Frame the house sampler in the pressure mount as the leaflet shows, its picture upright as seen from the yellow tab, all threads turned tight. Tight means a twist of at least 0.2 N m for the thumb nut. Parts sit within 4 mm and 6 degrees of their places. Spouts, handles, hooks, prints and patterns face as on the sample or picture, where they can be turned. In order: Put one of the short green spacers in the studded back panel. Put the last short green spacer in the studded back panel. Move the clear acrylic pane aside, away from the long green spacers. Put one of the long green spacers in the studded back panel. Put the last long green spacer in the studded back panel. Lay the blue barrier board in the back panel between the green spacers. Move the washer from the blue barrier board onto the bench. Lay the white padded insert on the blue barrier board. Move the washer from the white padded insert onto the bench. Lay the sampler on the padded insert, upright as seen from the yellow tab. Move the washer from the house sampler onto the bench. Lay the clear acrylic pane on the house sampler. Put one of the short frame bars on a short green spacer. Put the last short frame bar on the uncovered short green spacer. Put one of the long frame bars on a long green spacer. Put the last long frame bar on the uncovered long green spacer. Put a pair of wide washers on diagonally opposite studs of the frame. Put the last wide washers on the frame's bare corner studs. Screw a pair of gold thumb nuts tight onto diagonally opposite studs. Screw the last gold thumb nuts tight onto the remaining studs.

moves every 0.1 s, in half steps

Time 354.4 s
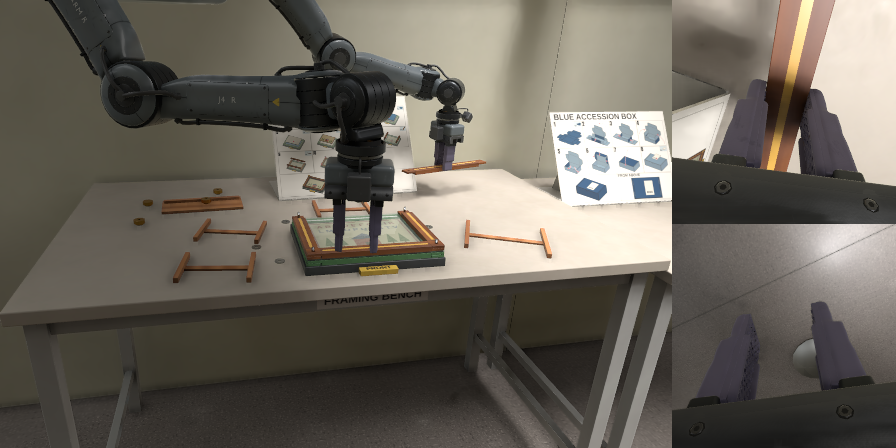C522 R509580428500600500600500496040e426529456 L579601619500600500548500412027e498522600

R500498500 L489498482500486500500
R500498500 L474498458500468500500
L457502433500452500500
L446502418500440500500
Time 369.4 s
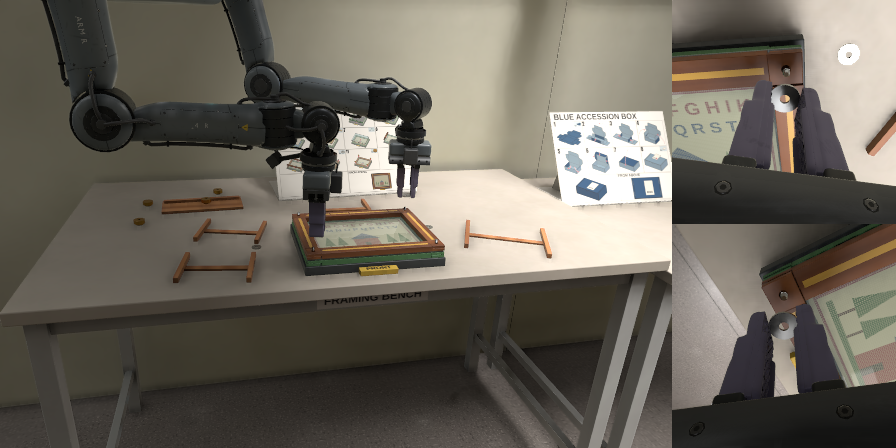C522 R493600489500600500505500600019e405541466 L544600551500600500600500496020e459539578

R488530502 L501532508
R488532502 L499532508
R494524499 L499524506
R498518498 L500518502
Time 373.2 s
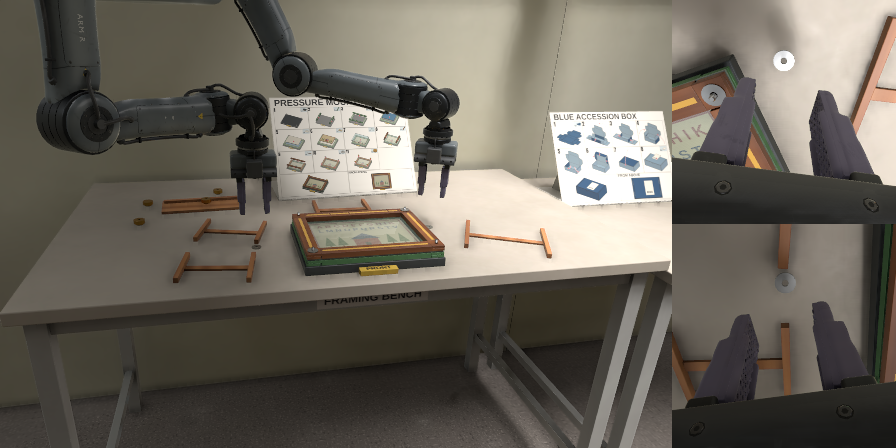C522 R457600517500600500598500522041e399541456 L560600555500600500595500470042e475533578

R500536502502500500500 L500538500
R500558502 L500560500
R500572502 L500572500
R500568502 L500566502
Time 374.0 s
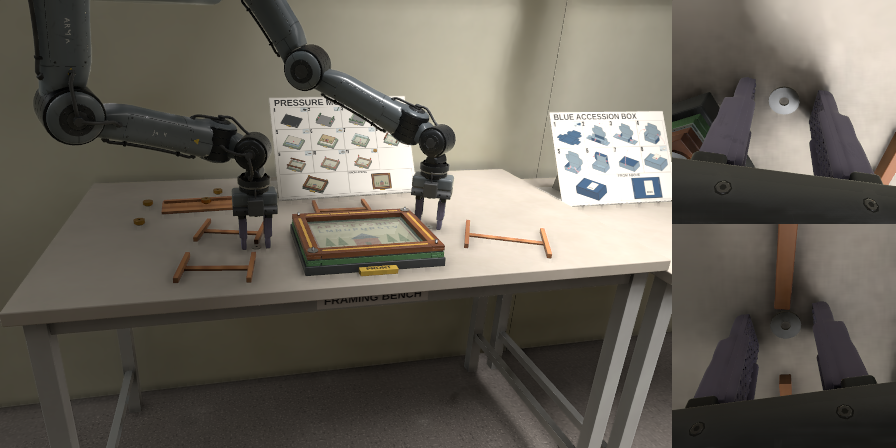C522 R457621517500600500598500522041e387540474 L560621555500600500595500470041e483528579

hold
hold
R500502500500500500479 L500502500500500500479
hold
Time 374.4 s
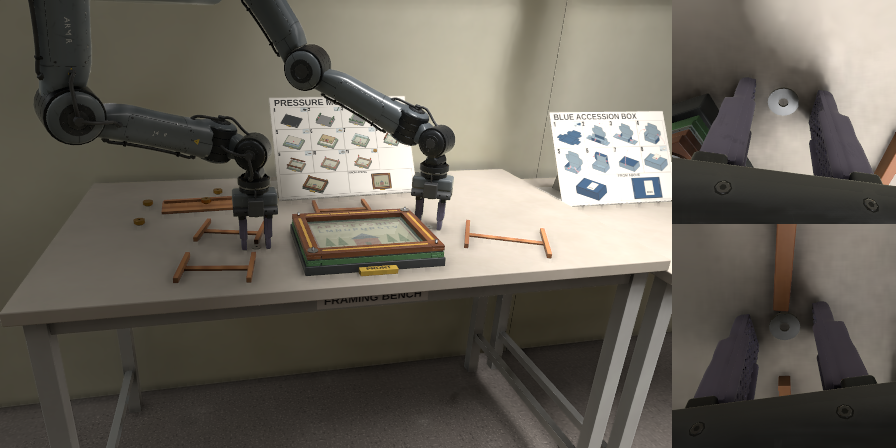C522 R458621518500600500598500522042e387540474 L560621555500600500595500470042e483529579

hold
hold
L498502502
hold
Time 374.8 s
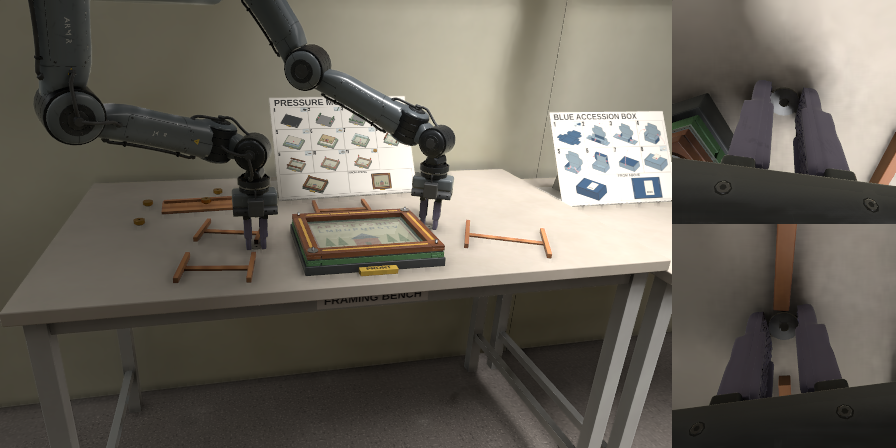C522 R457621517500600500598500522021e387540474 L560621555500600500595500470020e483528579

R500502500500500500490 L498502502500500500480
R500502500500500500490
R500502500500500500490
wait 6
R500492500 L498486500
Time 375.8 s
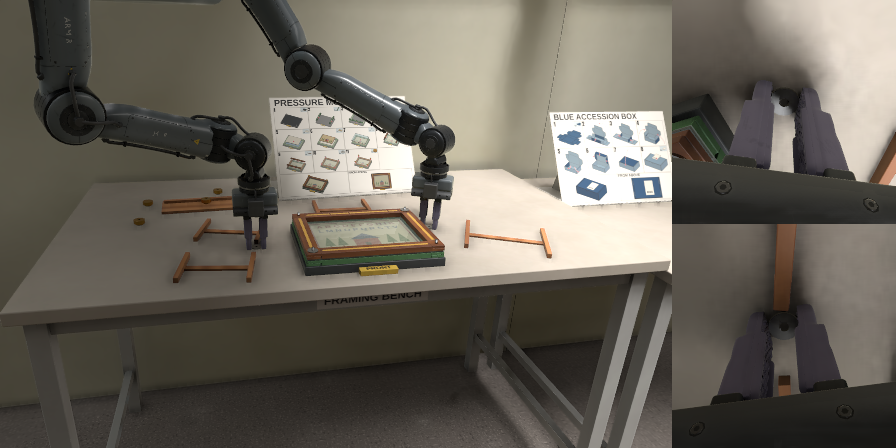C522 R458621517500600500598500522021e387540474 L560621555500600500595500470020e483529579

R500480500 L498464500
R500464500 L500436498
R502452498 L493418497500496500500
R501440496 L464424492500484500500
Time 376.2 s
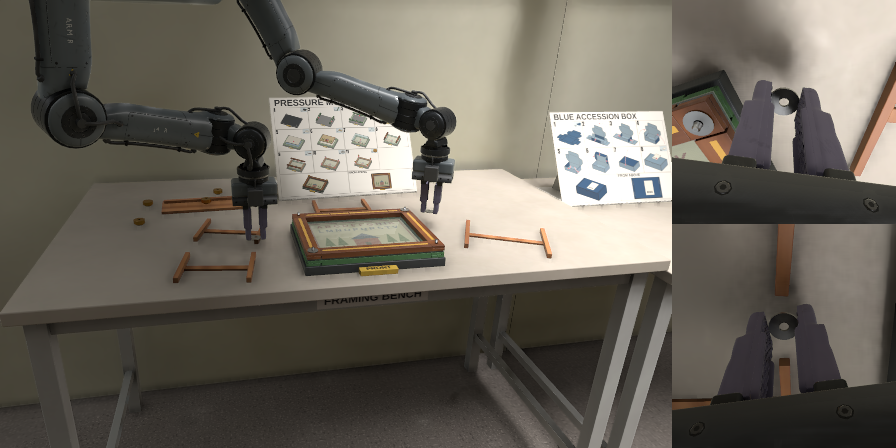C522 R458614517500600500598500522021e390541468 L560608555501600500596499471020e476532580

R496436489 L432442486500470502500
R490446469 L411470482500460502500
R491458451 L405490479500454502500
R489474439 L400498478500452502500
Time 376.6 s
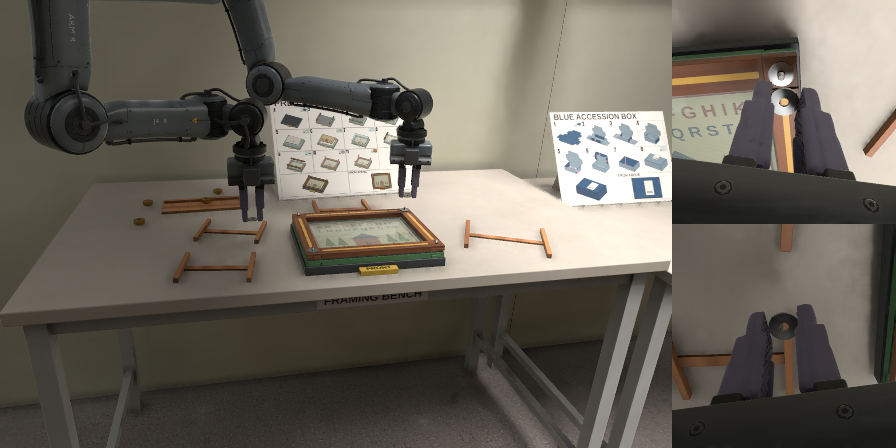C522 R457602511500600500598500522021e394540454 L542600551500600500600500499020e457539578

R488488433 L400500478500454500500
R485496432 L401502480500454500500
R488500433 L401502482500454502500
R489502431 L401502480500454502500
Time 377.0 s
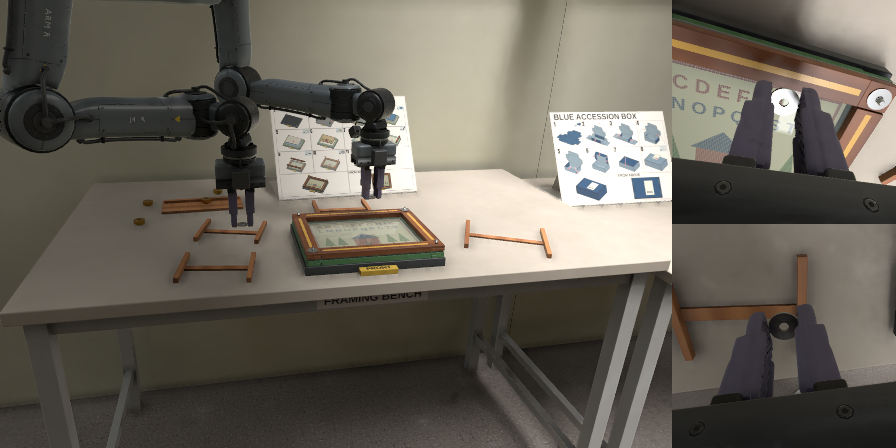C522 R454600498500600500598500522021e384538448 L523600547500600500595500531020e437541583

R489502431 L403500479500454500500
R487500431 L403500479500452500500
R488500433 L403502481500454500500
R490500437 L405502481500454500500
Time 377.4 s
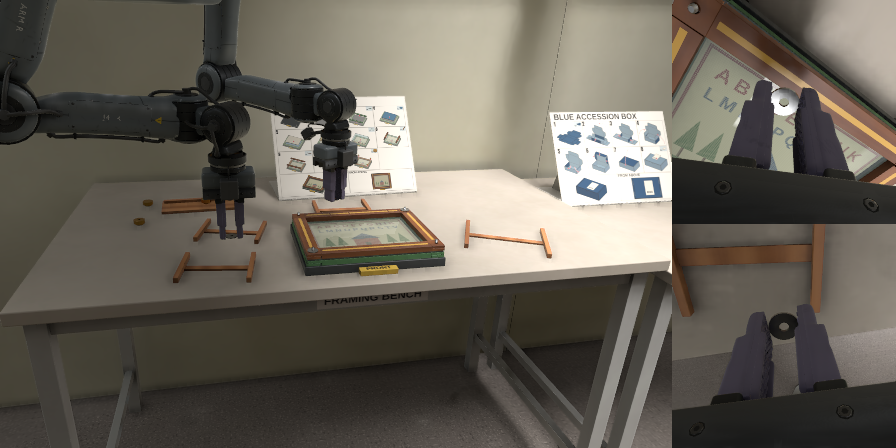C522 R451600480500600501598500522021e372535452 L498600541500600501575499566020e424540594

R490502445 L409500482498456500500
R492500459 L430500484498466502500
R495500474 L453500490500478502500
R501500486 L479500494500490500500
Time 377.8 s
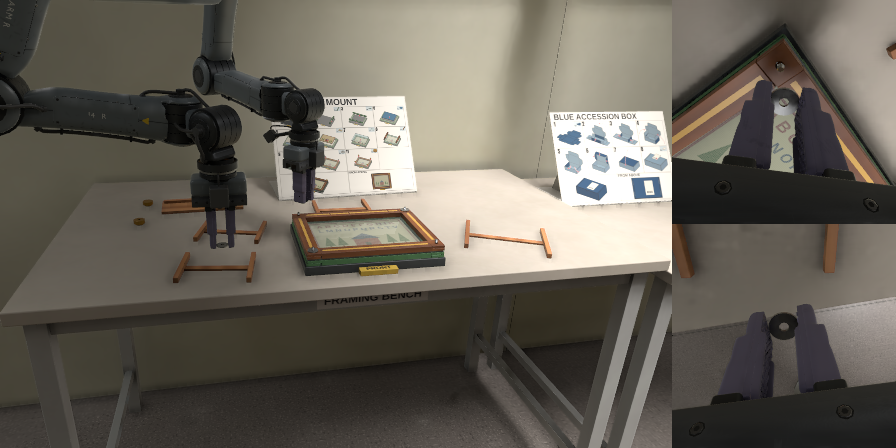C522 R449600471500600500598500522021e366533457 L482600538500600500555500583020e421537603

hold
hold
hold
hold
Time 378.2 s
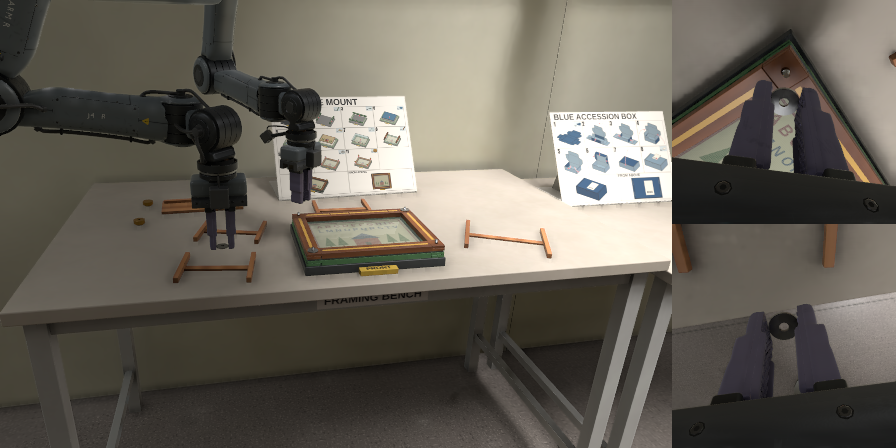C522 R450600470500600500598500522021e366533457 L481600538500600500554500584020e420537604

hold
hold
L502500500
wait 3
L494516503
